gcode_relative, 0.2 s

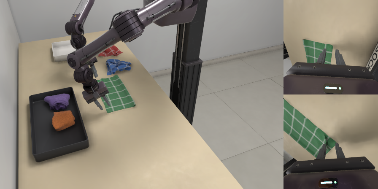R 438 -117 46, -23 25 -94, 63 -70 -34, 30. L 448 176 47, -36 -2 -93, 93 -1 -36, 30. Base. Camera 620 1109 803, -30 -75 -60, -93 37 0

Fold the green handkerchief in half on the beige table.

T1 G91 G1 X-4.3 Y12.3 Z23.3 A-3.2 B-2.5 C-4.2 S30.0
T2 G91 G1 X-6.6 Y4.9 Z22.5 A-3.7 B-4.6 C1.2 S29.8
